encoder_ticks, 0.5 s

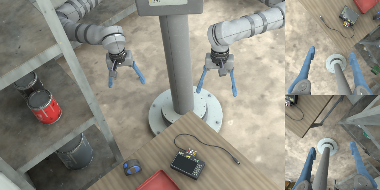R joints 90 37 -81 104 135 -123 102, 508 -146 224, 0 0 -100, 14 -99 0, 124. L joints 88 51 -81 111 -132 107 -158, 542 222 213, 22 -5 -97, -7 -100 4, 124. Camera 1356 217 1248, -59 -22 -78, -14 98 -17
3069,2468,1132,3230,3580,648,3204,124,3051,2627,1123,3310,547,3261,249,124

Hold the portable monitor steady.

3069,2468,1132,3230,3580,649,3204,124,2970,2516,1098,3137,501,2998,209,124
